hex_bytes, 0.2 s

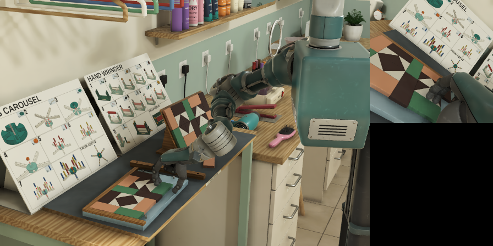R -44 681 1356, -22 97 10, -87 -25 43, 41, tips 15 19 124, 23 75 126, 6 75 125, -10 40 66, -21 39 60. Base. Camera 1609, 0 34 94, 100 -1 0

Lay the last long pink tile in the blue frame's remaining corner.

7BE7EC76C8228057E5908800800800800800800800800800800800800800800800800800800
